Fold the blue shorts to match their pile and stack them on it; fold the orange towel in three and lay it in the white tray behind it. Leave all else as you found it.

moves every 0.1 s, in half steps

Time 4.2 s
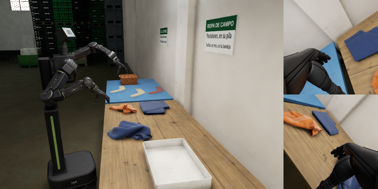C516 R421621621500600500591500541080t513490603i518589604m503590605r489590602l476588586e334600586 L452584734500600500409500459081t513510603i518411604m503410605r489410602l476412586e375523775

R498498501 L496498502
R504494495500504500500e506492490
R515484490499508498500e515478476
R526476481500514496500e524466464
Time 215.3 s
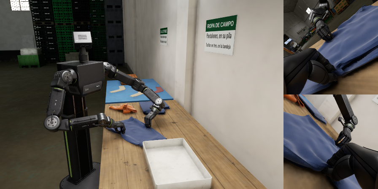C516 R464661573526595517578469554000t514527604i518541605m504539606r490539603l476540592e365624529 L509662598485598485570521568000t512472606i518459605m503460606r489460603l476460592e491598672

R498492501e500494504 L498490501e503486496
R498476501e500478504 L498474501e503470496
R498456501e502460504 L498454501e504454498
R498440501e502448499 L497438499e503446501
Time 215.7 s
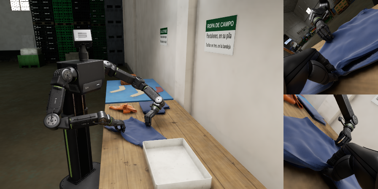C516 R464657573525595517578469554000t514527604i518541605m504539606r490539603l476540592e364621529 L509657598485598485570521568000t512472606i518460605m503460606r489461603l476460592e491594672

R498438501e502446499 L497436499e502444499
R498438501e502446499 L498438501e502446499
R498444501e502448499 L498444501e501448497
R498454501e501450502 L498454501e499452494
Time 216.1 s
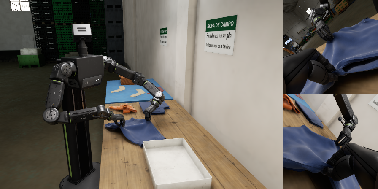C516 R464647573525595517578469554000t514527604i518541605m504539606r490539603l476540592e365612529 L509647598485598485570521568000t512472606i518460605m503460606r489461603l476460592e491585673

R498472501e501460502 Le497466490
hold
hold
hold
L498496501
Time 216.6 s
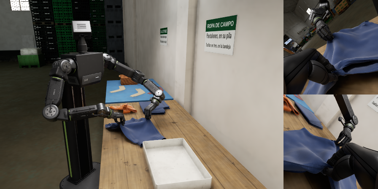C516 R464645573525595517578469554000t514527604i518541605m504539606r490539603l476540592e365607530 L509645598485598485570521568000t512472606i518460605m503460606r489461603l476460592e491580672

hold
hold
R497486499502500499500 L498486501498498501500
R497474499503500496500 L498474501497496504500
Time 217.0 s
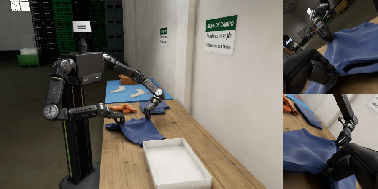C516 R464643573526595518578469554000t514527604i518541605m504539606r490539603l476540592e365607529 L509644598485598485570522569000t512472606i518460605m503460606r489461603l476460592e491580672

R497462499 L499462503496494505500
R497458499504500495500 L499456503496494505500
R497454499503500494500 L500452504496492505500
R499452498505500493500 L500450504494492506500
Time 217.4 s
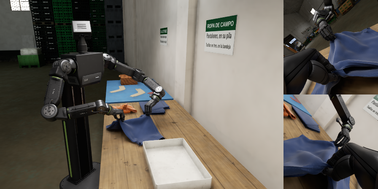C516 R464636572529594520577465553000t514527604i518541605m504539606r490539603l476540592e364606528 L509636598483597482566525571000t512472606i518460605m503460606r489461603l476460592e492578676

R499448498505500493500 L500448504494492506500
R501446497505500493500 L501448506494492506500
R501446497503500494500 L501446506494490506500
R501444497505500493500 L502444508492490506500e503478528
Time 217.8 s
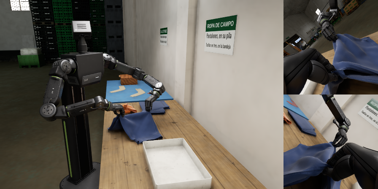C516 R464628572532592522576461552000t514527604i518542605m504539606r490539603l476540592e364604526 L510628599481596477561530573000t511472606i518460605m503460606r489461603l476460592e492576681

R501444497505500493500 L502442508492490506500
R500444496505500493500 L502442508492488506500
R504444495505498493500 L505442509492486506500
R507444496506498494500 L505444509491482505500
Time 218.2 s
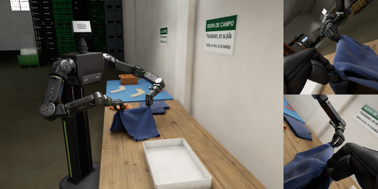C516 R465618571536590525574456551000t514528604i518542605m504539606r490539603l476540592e364602523 L511618600480594471555535576000t511472606i518460605m503460606r489461602l476460592e492572686

R512442496505496493500 L507444512491482505500
R514442497505496493500 L508444514491480505500
R518444495505496493500 L508444516489480506500
R520446496505496493500 L510444515489480506500t506463481
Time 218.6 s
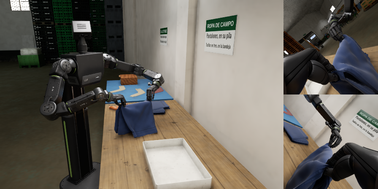C516 R468609570539588529571452551000t514528604i518542605m504540606r490539603l476540592e368600521 L512608602481591464544541580000t511472605i518460605m503460606r489461602l476460592e490570693

R525446496505496493500 L511446517491482505500
R528448497505496493500 L513448516491482505500
R529450496503496494500 L514452518490482503500
R529452496503496494500 L514452518490482503500
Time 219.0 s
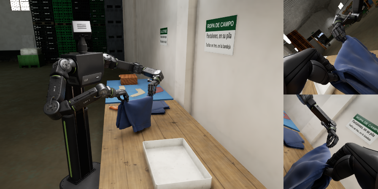C516 R474600570541585532568448552000t514528604i518542605m504540606r490539603l476540592e374599520 L515600604483589457534546582000t511472605i518460605m503459606r489461602l476460592e489567699

R528454497504496495500 L512454518493484504500e492478527
R529456496504498495500e540498503 L512456518493484504500
R528458497503498494500 L513460516493486504500
R528462497503498494500 L513462516493486504500
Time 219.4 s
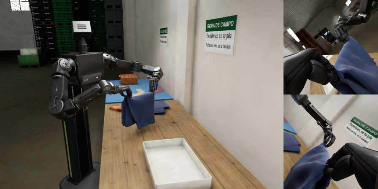C516 R479593569543583535565445552000t514528604i518542605m504540606r490539603l476540592e381598520 L518593607485586452526550583000t511472605i518460605m503459606r489461602l476460592e487564704

R526466498503498494500 L512466514493488504500
R523470497504498495500 L509470513495488503500
R514478497 L505480509
hold
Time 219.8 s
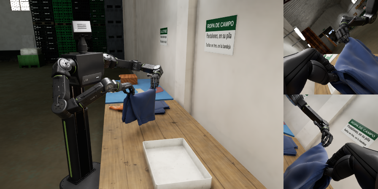C516 R483588569544582537564442552000t514528604i518542605m504540606r490539603l476540592e386597520 L520588609487585449520553583000t511472605i518460605m503459607r489461602l476460592e486562707

hold
hold
hold
hold
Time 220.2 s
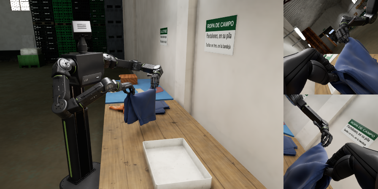C516 R483588569544582537563442551000t514528604i518542605m504540606r490539603l476540592e386597520 L520588609487585449520553583000t511472605i518460605m503459607r489461602l476460592e485562707

hold
R495498498 L495496498
hold
hold
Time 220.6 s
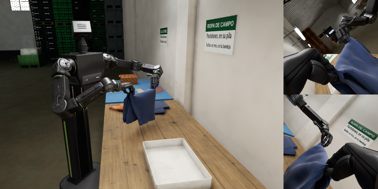C516 R483588569544582537563442551000t514528604i518542605m504540606r490539603l476540592e386597520 L520588609487585449520553583000t511472605i518460605m503459607r489461602l476460592e485562707

R496498500
hold
hold
hold
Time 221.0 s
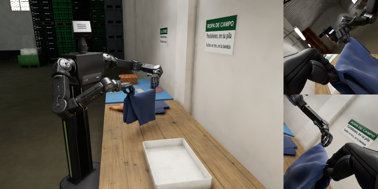C516 R483588569544582537563442551000t514528604i518542605m504540606r490539603l476540592e386597520 L520588609487585449520553583000t511472605i518460605m503459607r489461602l476460592e485562707

hold
hold
hold
hold
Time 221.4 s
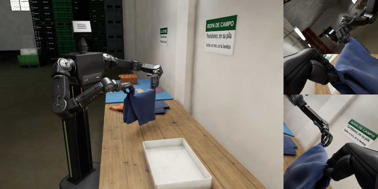C516 R483588569544582537563442551000t514528604i518542605m504540606r490539603l476540592e386597520 L520588609487585449520553583000t511472605i518460605m503459607r489461602l476460592e485562707

hold
hold
hold
hold
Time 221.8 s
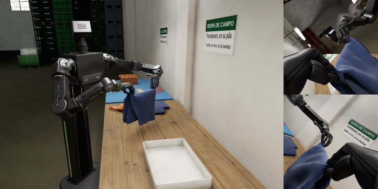C516 R483588569544582537563442551000t514528604i518542605m504540606r490539603l476540592e386597520 L520588609487585449520553583000t511472605i518460605m503459607r489461602l476460592e485562707

hold
hold
hold
hold
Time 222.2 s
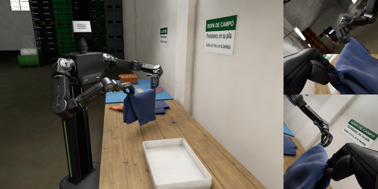C516 R483588569544582537563442551000t514528604i518542605m504540606r490539603l476540592e386597520 L520588609487585449520553583000t511472605i518460605m503459607r489461602l476460592e485562707

hold
hold
hold
hold
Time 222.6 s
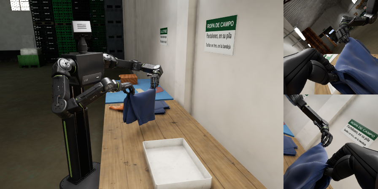C516 R483588569544582537563442551000t514528604i518542605m504540606r490539603l476540592e386597520 L520588609487585449520553583000t511472605i518460605m503459607r489461602l476460592e485562707

B500501502
B502503510
B504506522
B506509535
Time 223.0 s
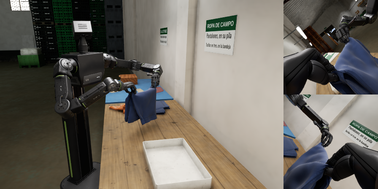C516 R487588574543582539561442554000t514528604i518542605m504540606r490539603l476540592e390597521 L522588615489585448516553583000t511472605i518460605m503459607r489461602l476460592e484562711

B508512546
B509515556
B510517564
B511519571
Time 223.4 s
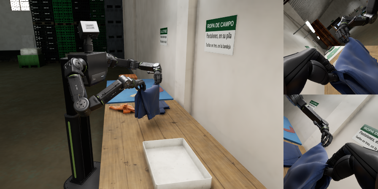C516 R502588597535582546551442564000t515528604i518542605m504540606r490539603l476540592e414597527 L529588644498585447501553585000t511472605i518460605m503459607r489461602l476460592e476562730

B512520576
B512521578
B512521578
B512520576
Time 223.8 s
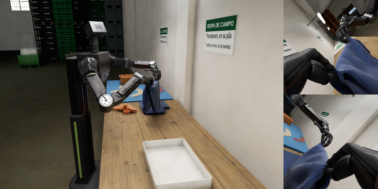C516 R515588631524582552535442574000t515528604i518542605m504540606r490539603l476540592e445597542 L530588683511585448482553583000t510472605i518460605m503459607r489461602l476460592e459562754

B512519572
B511517565
B509515557
B508513548
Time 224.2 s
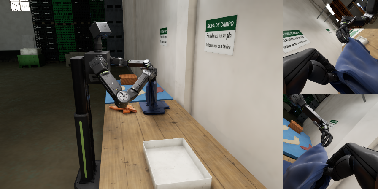C516 R519588660514582556520442579000t515528604i518542605m504540606r490539603l476540592e468597561 L525588714520585451467553578000t510472605i518460605m503459607r489461602l476460592e440562771

B506510537
B504506525
B502503512
hold
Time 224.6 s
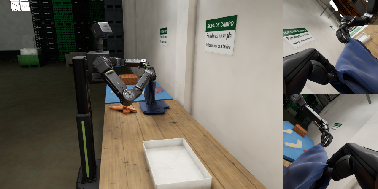C516 R519588670510582557515442580000t515528604i518542605m504540606r490539603l476540592e476597569 L521588725523585452462553576000t510472605i518460605m503459607r489461602l476460592e432562777

hold
hold
hold
hold
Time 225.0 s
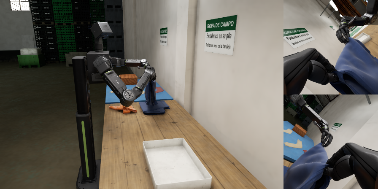C516 R519588670510582557516442580000t515528604i518542605m504540606r490539603l476540592e476597570 L522588724523585452462553576000t510472605i518460605m503459607r489461602l476460592e432562777

hold
hold
hold
hold
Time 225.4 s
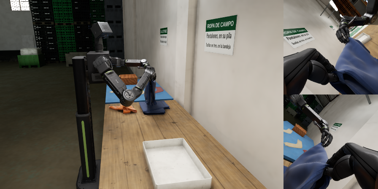C516 R519588670510582557515442580000t515528604i518542605m504540606r490539603l476540592e476597570 L522588724523585452462553576000t510472605i518460605m503459607r489461602l476460592e432562777

hold
hold
hold
hold
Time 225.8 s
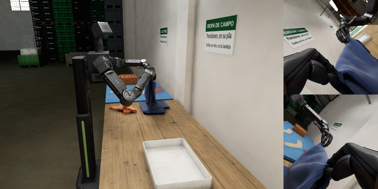C516 R519588670510582557516442580000t515528604i518542605m504540606r490539603l476540592e476597570 L522588724523585452462553576000t510472605i518460605m503459607r489461602l476460592e432562777

hold
hold
hold
hold
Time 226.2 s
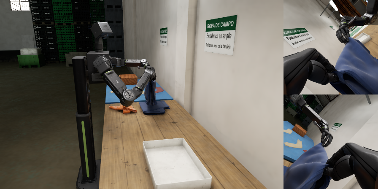C516 R519588670510582557516442580000t515528604i518542605m504540606r490539603l476540592e476597570 L522588724523585452462553576000t510472605i518460605m503459607r489461602l476460592e432562777

hold
hold
hold
hold
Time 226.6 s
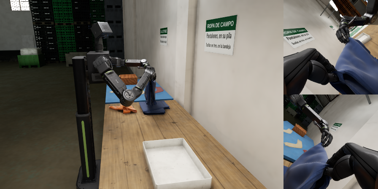C516 R519588670510582557516442580000t515528604i518542605m504540606r490539603l476540592e476597570 L522588724523585452462553576000t510472605i518460605m503459607r489461602l476460592e432562777

hold
hold
hold
hold
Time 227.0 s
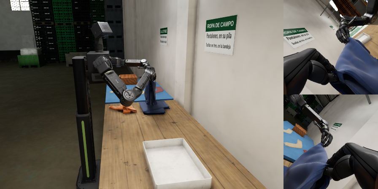C516 R519588670510582557516442580000t515528604i518542605m504540606r490539603l476540592e476597570 L522588724523585452462553576000t510472605i518460605m503459607r489461602l476460592e432562777

hold
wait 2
R499498498
R508498502501500497500 L504498503501500497500
R518498508500500496500 L509498509500498496500
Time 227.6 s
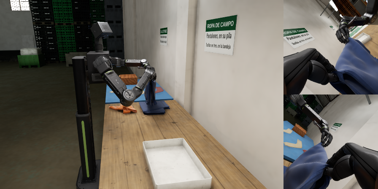C516 R520588670511581557515442580000t515528604i518542605m504540606r490539603l476540592e476597570 L522588724524585453462553576000t510472605i518460605m503459607r489461602l476460592e432562777

R528498514499500494500 L515498515501498493500
R534498518499500494500 L517498516501498493500
R537498519501500493500 L520498516501498493500
R539498518501500493500 L521498518501496493500
